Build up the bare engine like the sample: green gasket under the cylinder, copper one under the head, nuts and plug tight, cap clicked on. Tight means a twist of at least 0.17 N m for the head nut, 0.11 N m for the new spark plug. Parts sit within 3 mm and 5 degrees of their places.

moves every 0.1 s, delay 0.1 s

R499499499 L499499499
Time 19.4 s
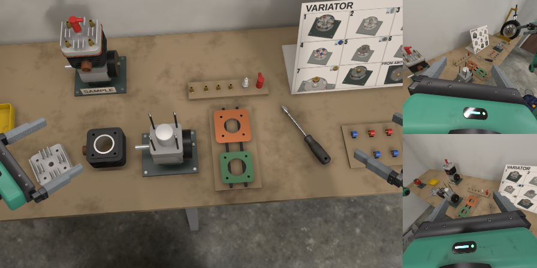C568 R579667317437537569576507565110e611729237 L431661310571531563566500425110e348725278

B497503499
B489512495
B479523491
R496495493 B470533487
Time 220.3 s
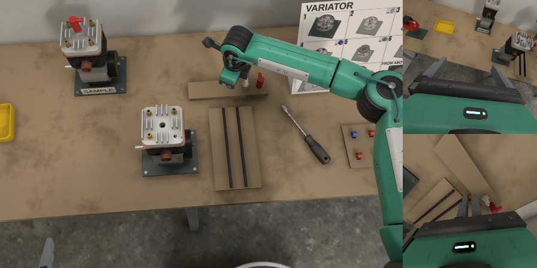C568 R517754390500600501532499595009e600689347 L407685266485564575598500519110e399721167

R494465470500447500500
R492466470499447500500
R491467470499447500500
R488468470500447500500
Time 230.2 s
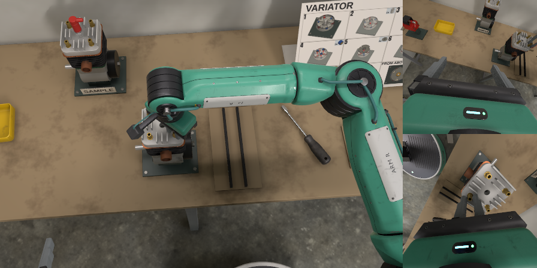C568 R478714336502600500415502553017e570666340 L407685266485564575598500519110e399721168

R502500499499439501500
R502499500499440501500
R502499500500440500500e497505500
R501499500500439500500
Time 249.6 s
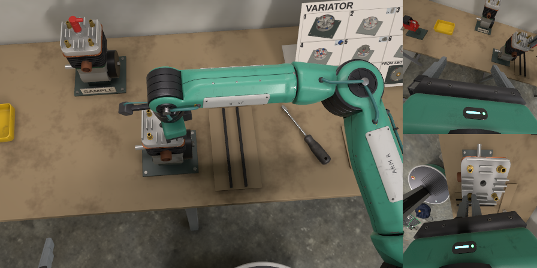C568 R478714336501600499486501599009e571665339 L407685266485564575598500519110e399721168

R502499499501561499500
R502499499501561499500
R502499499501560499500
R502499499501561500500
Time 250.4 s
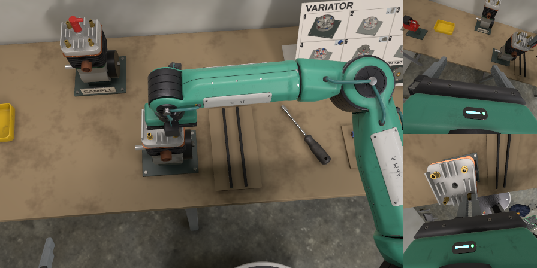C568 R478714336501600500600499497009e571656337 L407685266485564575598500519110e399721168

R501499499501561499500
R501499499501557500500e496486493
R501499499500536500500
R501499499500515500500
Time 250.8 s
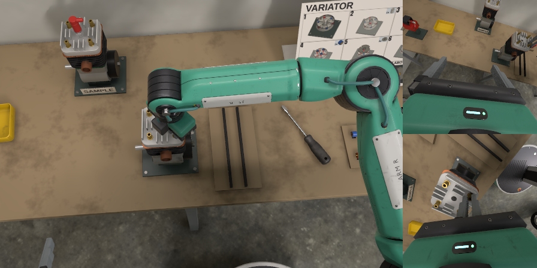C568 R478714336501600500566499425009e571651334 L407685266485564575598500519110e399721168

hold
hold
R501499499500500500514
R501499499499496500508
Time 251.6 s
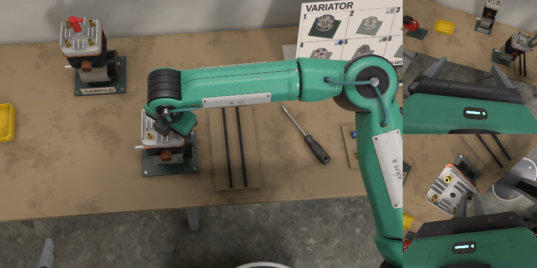C568 R478714336501600500589499454017e571652335 L407685266485564575598500519110e399721167

R502499500499439500500
R501499500499440500500
R501499500499439501500e497510503
R502499500500438501500
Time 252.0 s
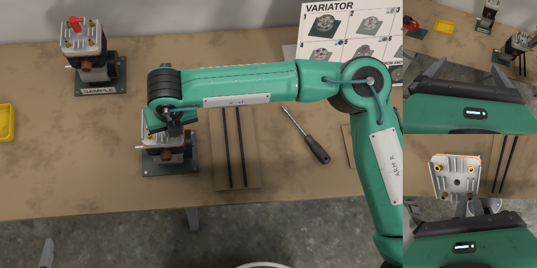C568 R478715336502600499592499539017e571658337 L407685266485564575598500519110e399721167

R502499499500439501500
R502500499499440500500
R501499500499440500500
R502500500499439500500
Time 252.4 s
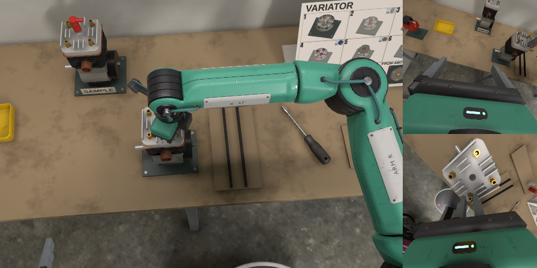C568 R478714336502600500529500596017e571662339 L407685266485564575598500519110e399721167

R502499500499439501500
R502499500499439501500e498508502
R501499500499439501500
R501499499499439501500
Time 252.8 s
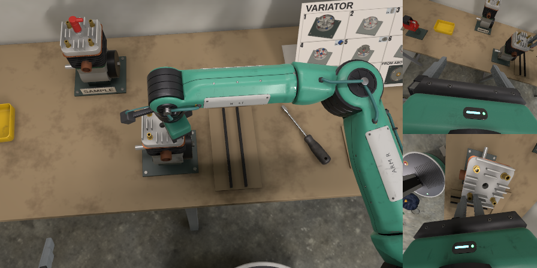C568 R478714336501600500446501584017e571666340 L407685266485564575598500519110e399721167

R501500499500439500500
R502500500500440500500
R502499499499439500500
R502499500499440500500e498505500
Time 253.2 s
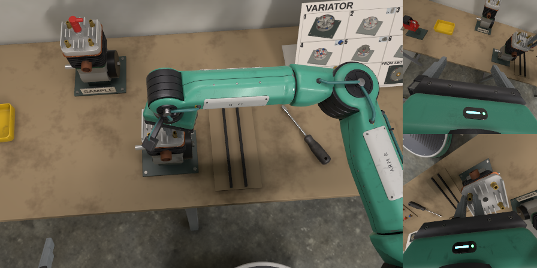C568 R478715336502600500401502512017e570669341 L407685266485564575598500519110e399721167

R501499500499440501500
R501499500499440501500
R502499500499439500500
R502499500500443500483
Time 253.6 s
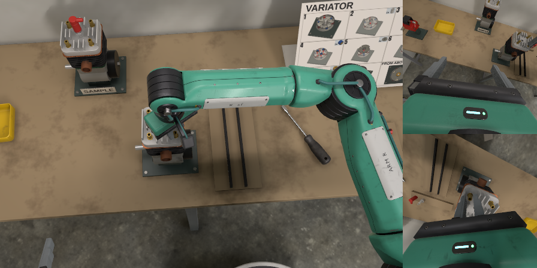C568 R478714336501600500427501432017e570672341 L407685266485564575598500519110e399721168

R501500499500463500500
R502500500500489500500
R502500500500521500500
R502500500501544500500e500494499
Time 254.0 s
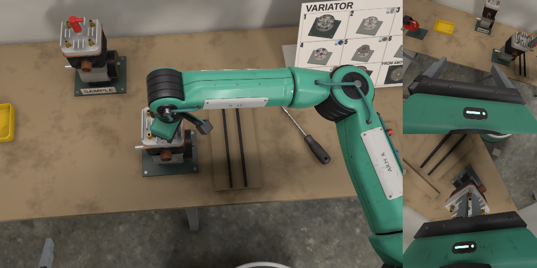C568 R478714336502600500458501409009e569673341 L407685266485564575598500519110e399721168

R502500500501556500500
R502500500501557500500
R502500500501557500500
R502500500501558499500
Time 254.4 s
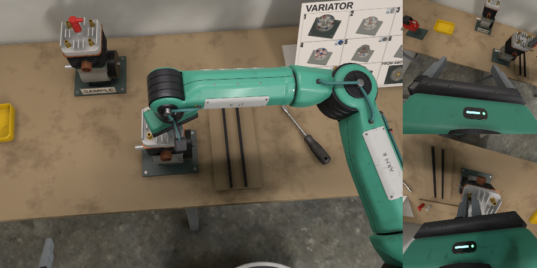C568 R478714336501600500411501455009e570671341 L407685266485564575598500519110e399721167

R502500500500557499500e498494498
R502500500501557500500
R502500500501558500500
R502500500501558499500
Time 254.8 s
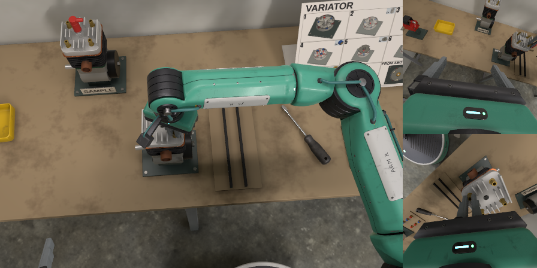C568 R478714336501600500411501545009e570668340 L407685266485564575598500519110e399721167

R502500500500558499500e498492497
R502500500500558499500
R502500500501558500500
R502500499501558499500
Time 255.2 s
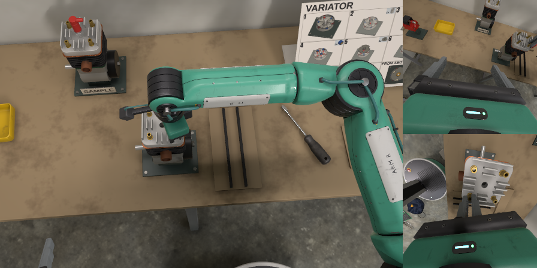C568 R478714336501600499474501596009e571665340 L407685266485564575598500519110e399721168

R502500499501557499500
R502500499501558499500
R502500499501558500500e499490497
R502500499501558500500
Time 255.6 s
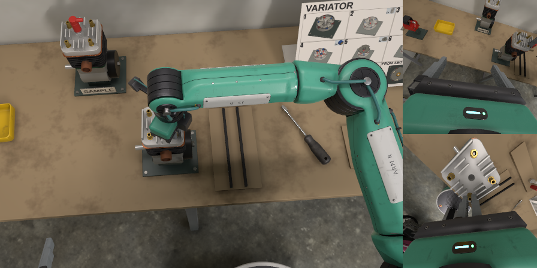C568 R478715336501600500553500585009e571662339 L407685266485564575598500519110e399721168

R502500499501558500500
R502500499500558499500
R502500499500558499500
R501500499500558499500e497488494
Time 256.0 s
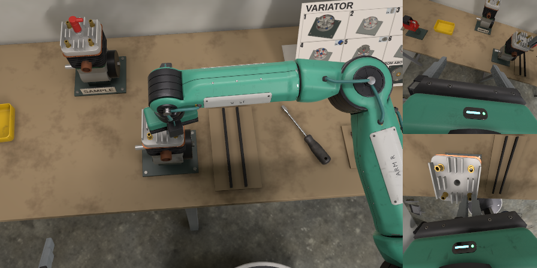C568 R478715336501600499598499518009e571658338 L407685266485564575598500519110e399721167

R501500499501557499500
R501500499501553499500
R501500499500535500500
R501499499500514500500
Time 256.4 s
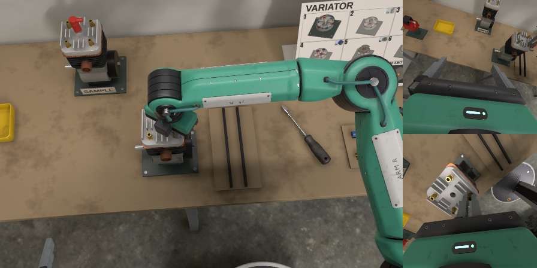C568 R478715336501600500587499450009e571653335 L407685266485564575598500519110e399721167

hold
hold
R501499499500505500500
R501499499500509500500
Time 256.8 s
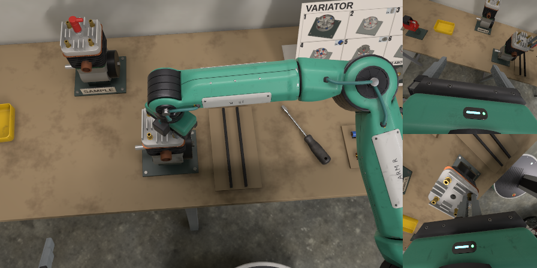C568 R478715336501600500580499439009e571652335 L407685266485564575598500519110e399721167

R501499499500511500500
R501499499500512500500
R501499499500512500500
R501499499500512500500
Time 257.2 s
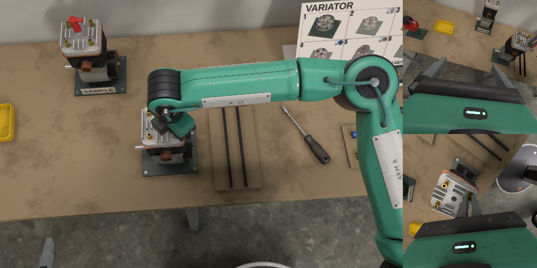C568 R478715336502600500569499427009e571651334 L407685266485564575598500519110e399721167

R501499499500512500500
R501499499500511501500
R501499499500507501500
hold
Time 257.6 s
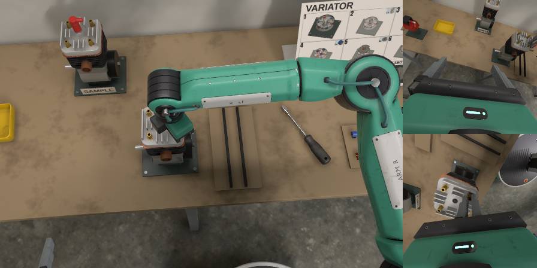C568 R478715336501600500557500418009e571650334 L407685266485564575598500519110e399721167

hold
R501499499500506500500
R501499499500512500500
R501499499500515500500
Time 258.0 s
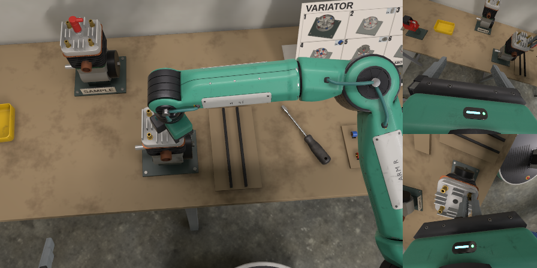C568 R478715336501600500552500415009e571650334 L407685266485564575598500519110e399721167

R501499499500514500500
R501499499500509500500
hold
hold
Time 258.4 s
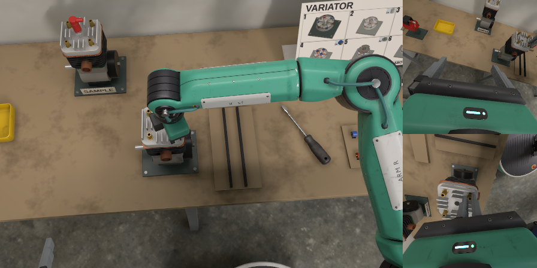C568 R478715336502600501539500408009e570648333 L407685266485564575598500519110e399721167

R501499499499501500517
hold
hold
hold
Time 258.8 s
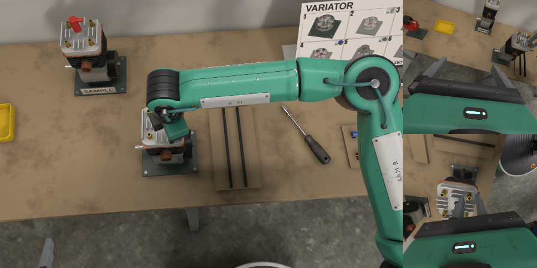C568 R478715336502600500538499407026e570649333 L407685266485564575598500519110e399721167

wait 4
R502498500
R503489501500498501500
R506481503500493501500
R515480511500477501500
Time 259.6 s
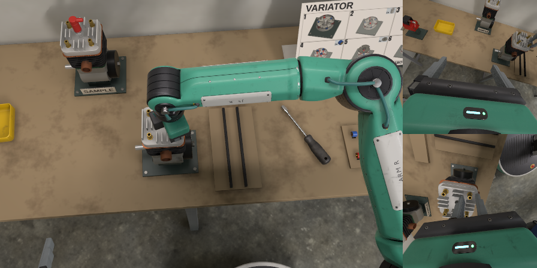C568 R478712336501600500540499408026e571648333 L407685266485564575598500519110e399721167

R526487521500461500510
R535499530500451500500
R540511535500447500500
R541518536500445501500e536522515
